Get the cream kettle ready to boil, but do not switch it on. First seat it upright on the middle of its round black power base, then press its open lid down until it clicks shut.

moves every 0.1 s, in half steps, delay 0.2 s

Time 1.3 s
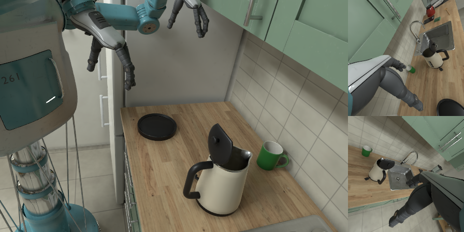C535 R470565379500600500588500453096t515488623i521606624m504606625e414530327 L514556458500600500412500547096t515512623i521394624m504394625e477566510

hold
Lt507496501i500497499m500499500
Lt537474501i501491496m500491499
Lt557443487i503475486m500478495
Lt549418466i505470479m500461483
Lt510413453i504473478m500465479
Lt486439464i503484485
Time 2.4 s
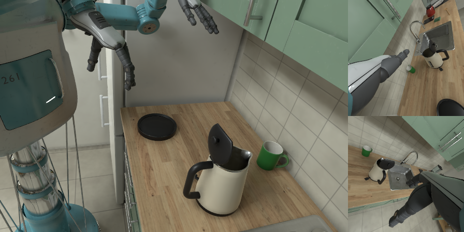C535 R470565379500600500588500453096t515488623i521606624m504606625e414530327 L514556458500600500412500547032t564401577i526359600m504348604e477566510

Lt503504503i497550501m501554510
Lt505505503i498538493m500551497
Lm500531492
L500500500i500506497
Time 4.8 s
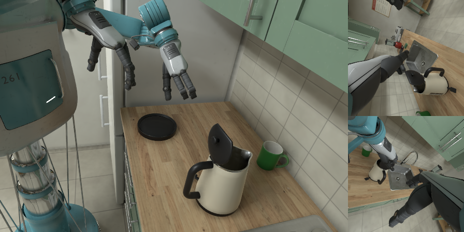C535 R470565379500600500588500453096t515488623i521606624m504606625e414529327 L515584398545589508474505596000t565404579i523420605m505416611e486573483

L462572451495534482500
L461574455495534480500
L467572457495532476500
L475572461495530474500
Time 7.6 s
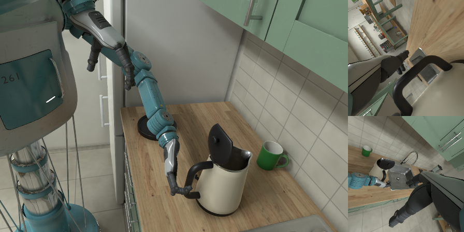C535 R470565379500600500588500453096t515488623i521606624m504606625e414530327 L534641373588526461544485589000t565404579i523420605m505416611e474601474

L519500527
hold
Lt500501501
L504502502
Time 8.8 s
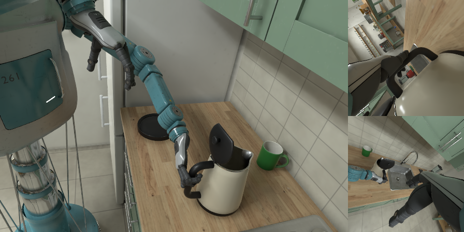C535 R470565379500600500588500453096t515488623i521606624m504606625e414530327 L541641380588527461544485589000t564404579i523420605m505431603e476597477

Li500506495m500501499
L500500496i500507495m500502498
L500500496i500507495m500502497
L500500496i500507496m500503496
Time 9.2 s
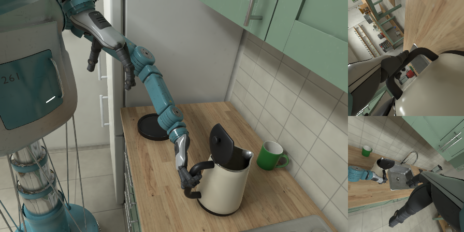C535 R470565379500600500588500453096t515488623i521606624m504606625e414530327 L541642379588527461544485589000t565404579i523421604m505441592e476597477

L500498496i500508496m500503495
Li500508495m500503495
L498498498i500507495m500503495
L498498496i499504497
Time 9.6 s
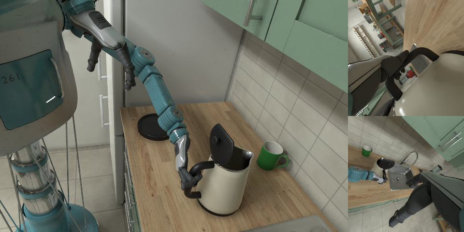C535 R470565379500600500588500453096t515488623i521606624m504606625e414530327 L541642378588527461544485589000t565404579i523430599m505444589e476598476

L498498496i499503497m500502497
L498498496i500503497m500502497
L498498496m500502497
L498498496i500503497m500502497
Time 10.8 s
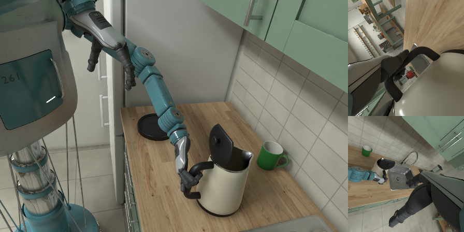C535 R470565379500600500588500453096t515488623i521606624m504606625e414530327 L541642376588527461544484588000t566404578i523441591m505451582e477597474

L500476496506500496500i499504495m500501495
L498474498508500496500m500501494
L498474498508500496500m500501494
L498470500508500494500i501503496m500501494
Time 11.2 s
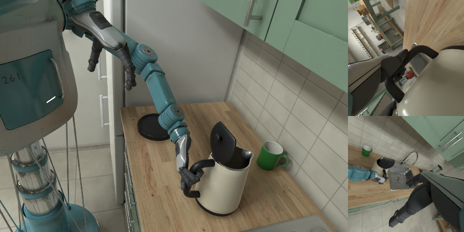C535 R470565379500600500588500453096t515488623i521606624m504606625e414530327 L541639376588527462544481588000t564401576i522443589m505453581e479593474

L500472498508500494500i501503496m500501494
L500474498510500494500i500503496m499500493
L498480498510500494500i500503496m499500493
L498480500508500494500i500503495m499500493
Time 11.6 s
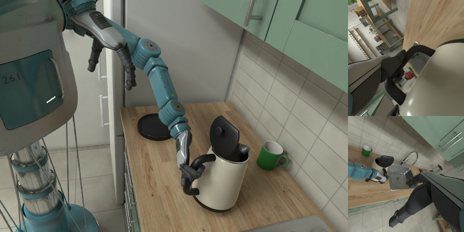C535 R470565379500600500588500453096t515488623i521606624m504606625e414530327 L541635376588528463544477587000t559398574i522446587m506457579e481588475

L500484502m499500493
L498490500508500494500t503505505m499500493
Li500503495m499500493
hold
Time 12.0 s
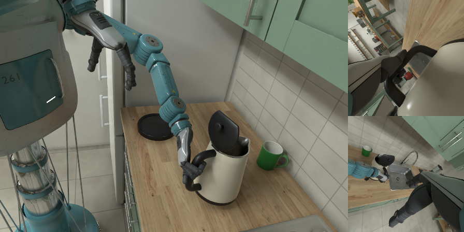C535 R470565379500600500588500453096t515488623i521606624m504606625e414530327 L542632375589528464544474586000t561400575i522448585m506460577e483584474

L498494500506500494500m499499493
Li500502495m499499493
L496494502506498496500
L490494506508494496500i500502495m498499493
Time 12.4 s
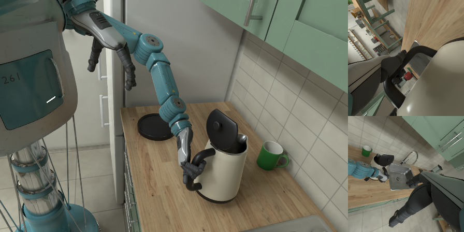C535 R470565379500600500588500453096t515488623i521606624m504606625e414530327 L542632375589528464543472586000t560399575i522450584m507461575e483584474

L486494512510490494500m498499493
L479496519512486492500
L477496525512480492500i500502495m498499493
L473494535510476494500m498499493
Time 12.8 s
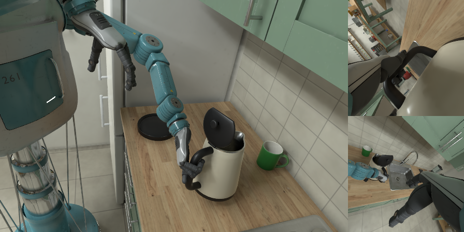C535 R470565379500600500588500453096t515488623i521606624m504606625e414530327 L540632377591528468540470587000t560399575i522450583m507463573e483584475

L473490543510472494500
L472488553508468494500i500502496m498499493
L470488559506466496500
L472490563506464496500
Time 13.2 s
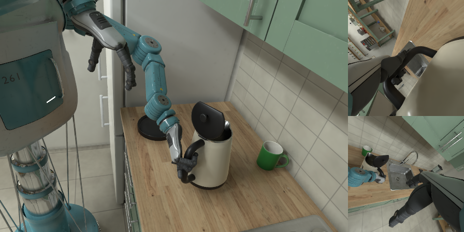C535 R470565379500600500588500453096t515488623i521606624m504606625e414530327 L536632384595527484524466591000t560400576i522451582m507464572e481588480

L474490563506464496500
L476492565508464498500
L476492567508466498500
L476494569508466498500m497499494
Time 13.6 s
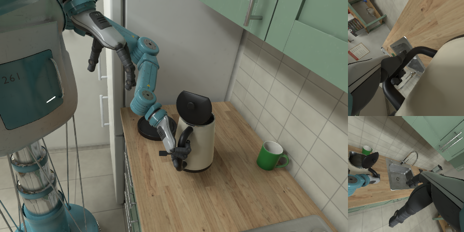C535 R470565379500600500588500453096t515488623i521606624m504606625e414530327 L531630398596526508501466594000t560400576i522452581m508464571e478591486

L476496571508464498500m497499495
L476496571506464500500
L478494573506464500500
L478496575508464500500
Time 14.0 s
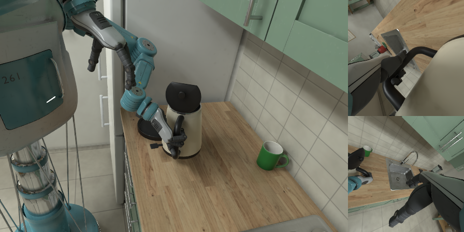C535 R470565379500600500588500453096t515488623i521606624m504606625e414530327 L526630414591525532478467592000t560400576i522452581m508465571e476594490

L478498579508464500500i500501498e495500520
L475500581508464502500e495498522
L476500579508464502500e495498524
L476500577508466502500m497499499
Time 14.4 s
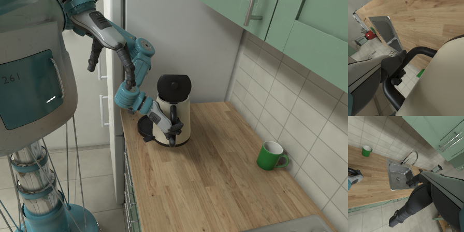C535 R470565379500600500588500453096t515488623i521606624m504606625e414530327 L521629430581525553455468583000t560400576i522453582m508465571e474595495

L478500571508470502500i500501497m497499498
L480500563506474504500i500501496
L484500554506476504500
L487500544506480504500
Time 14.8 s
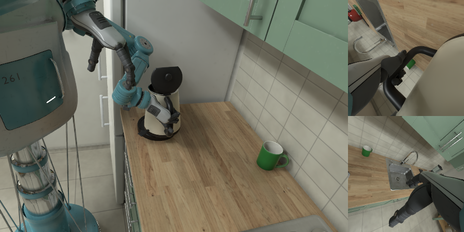C535 R470565379500600500588500453096t515488623i521606624m504606625e414530327 L516630447567524571437468571000t560400576i522453582m507465573e472595500

L489498532506486504500i500501495m498498491
L491496518
L496496506
Li500501496
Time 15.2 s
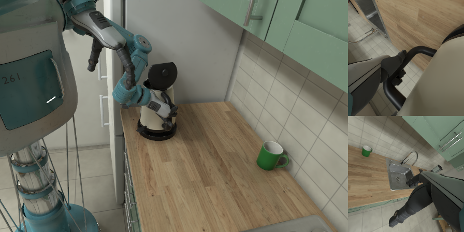C535 R470565379500600500588500453096t515488623i521606624m504606625e414530327 L513631457556524579428468561000t560400576i522453582m508465572e470595504

Lm497498494
L498496498504498508500
L498496498504500510500i499501497m497498495
L498494498504500510500
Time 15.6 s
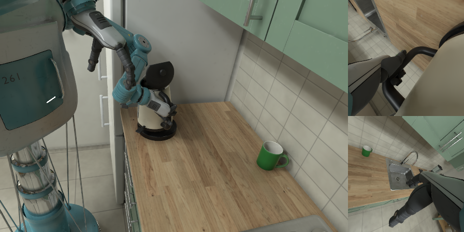C535 R470565379500600500588500453096t515488623i521606624m504606625e414530327 L513631458556524580427468561000t560400576i522454580m508466569e470595504

L498494500506500510500i500501498
hold
L498496498504500508500
L498496498
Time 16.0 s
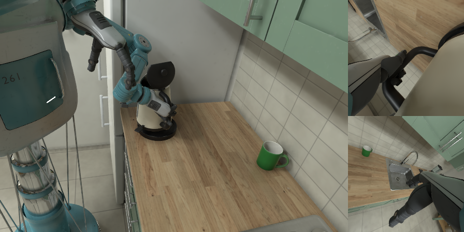C535 R470565379500600500588500453096t515488623i521606624m504606625e414530327 L513631458555526580428466560000t560400576i522454581m508466569e470595504

Lm497498495
L502496500504500508500
L508500502502500510500
L516502504502500510500
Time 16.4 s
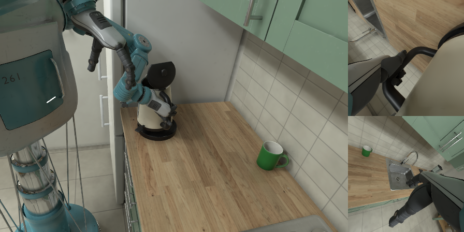C535 R470565379500600500588500453096t515488623i521606624m504606625e414530327 L513631458555526579428466561000t560400576i522454581m508466570e470595504

L518504505502500510500
L516502502502500512500
L514500502500500510500
L508498500502500508500
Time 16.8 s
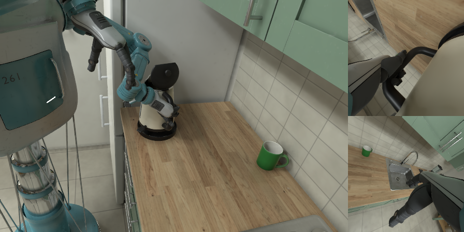C535 R470565379500600500588500453096t515488623i521606624m504606625e414530327 L516633459554529579429465561000t560400576i522454581m508466570e470594505

L502498500
hold
hold
hold
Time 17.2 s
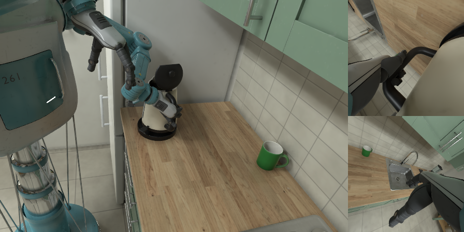C535 R470565379500600500588500453096t515488623i521606624m504606625e414530327 L518634459553532578430464562000t560400576i522454581m508466571e470593506

hold
hold
L496494498
hold
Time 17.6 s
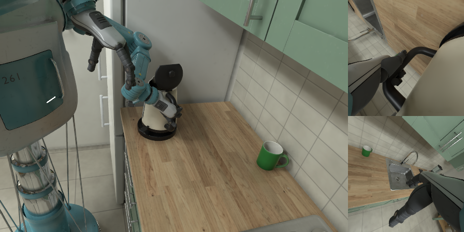C535 R470565379500600500588500453096t515488623i521606624m504606625e414530327 L518634459553532578430464562000t560400576i522454581m508466571e470593506

hold
hold
L494502498
L490510496506500508500
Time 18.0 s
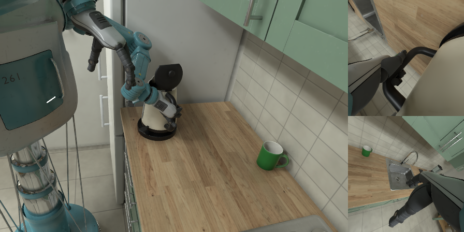C535 R470565379500600500588500453096t515488623i521606624m504606625e414530327 L518633459553532578430464562000t560400576i522454581m508466571e470593506

L490514494
L494512496
L496508498
L498506500506500506500
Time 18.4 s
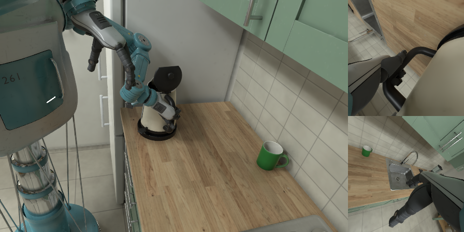C535 R470565379500600500588500453096t515488623i521606624m504606625e414530327 L517636459553532579431463562000t560400576i522454582m508466571e469594505

L498506498
L498504498
L496500498
hold
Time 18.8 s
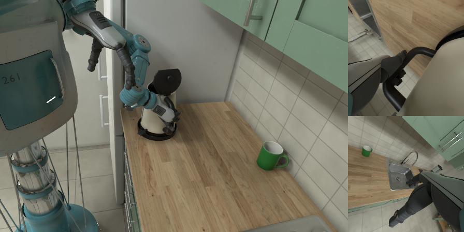C535 R470565379500600500588500453096t515488623i521606624m504606625e414530327 L517639459553531579430463561000t560400576i522454582m508466571e469595505

hold
hold
L500502498500500498500m498498495
L500502496i499496505m498495508
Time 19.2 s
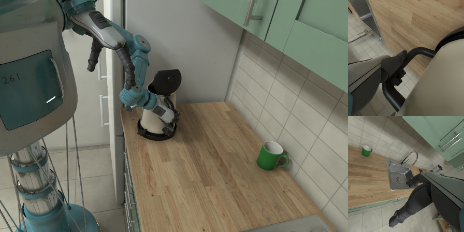C535 R470565379500600500588500453096t515488623i521606624m504606625e414530327 L516639459553532579431463562000t561401576i522454581m508466570e469596504

L498502494i499484516m497477530
L498502494i501471521m497455539
L500504494i502470516m498457528
L502504496t501501501i501480508m500475511
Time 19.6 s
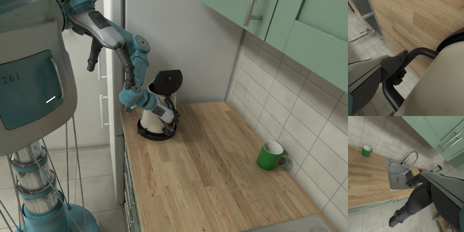C535 R470565379500600500588500453096t515488623i521606624m504606625e414530327 L516639458553532578430465562000t563403578i522449589m506461582e469596504

L500502498i500491502m501488502
Li500498500
L500502498
hold
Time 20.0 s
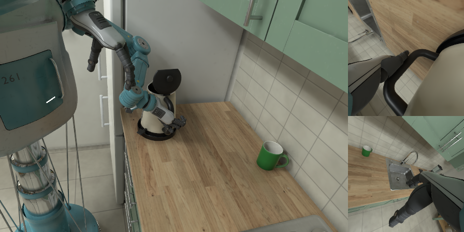C535 R470565379500600500588500453096t515488623i521606624m504606625e414530327 L516640457553531579430463562000t565405580i523420605m505419610e469597503

L500502500
L500500500
L504500494
L508500484
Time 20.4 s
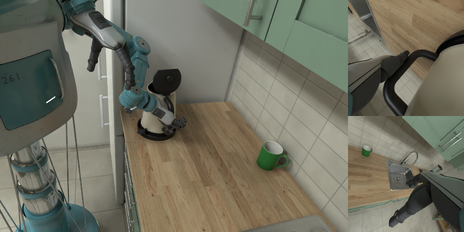C535 R470565379500600500588500453096t515488623i521606624m504606625e414530327 L516640457553531579430463562000t565405580i523419605m505416611e469597503

L511500474
L511500468e513504468
L507498460
L501498454
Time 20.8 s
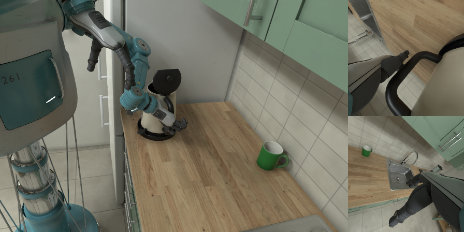C535 R470565379500600500588500453096t515488623i521606624m504606625e414530327 L518640454553531579430463561000t565405580i523419605m505416611e470598500

L497498454
L497498460
L499500476
hold
